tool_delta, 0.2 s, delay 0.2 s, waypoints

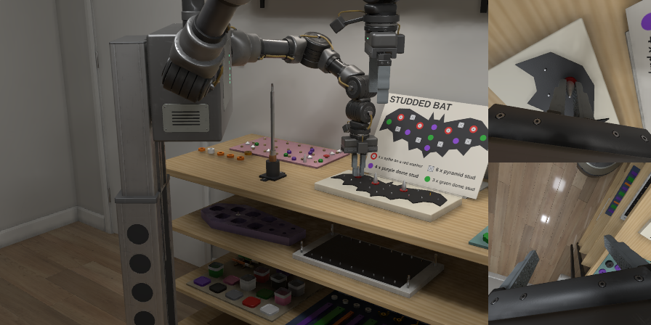R 265 228 1217, 0 100 0, 6 0 100, 110. L 367 633 1934, 0 100 0, 99 0 11, 13. Base. Camera 679, -1 29 96, 100 2 0

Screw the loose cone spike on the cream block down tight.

R500500501 L501501500500500597487 B500500500
